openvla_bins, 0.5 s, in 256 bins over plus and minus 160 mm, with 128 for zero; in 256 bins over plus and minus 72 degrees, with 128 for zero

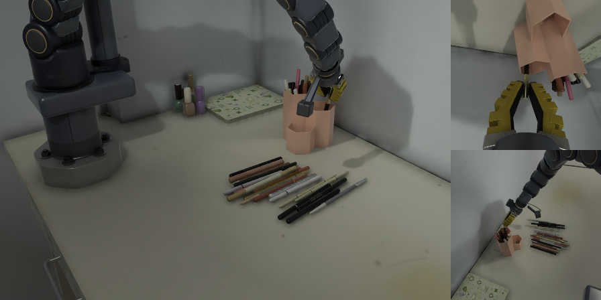R 206 -117 991, 25 36 90, -81 -43 39, 5. Camera 501, -4 -88 -47

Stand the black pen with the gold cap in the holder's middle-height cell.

128 131 130 128 128 128 12
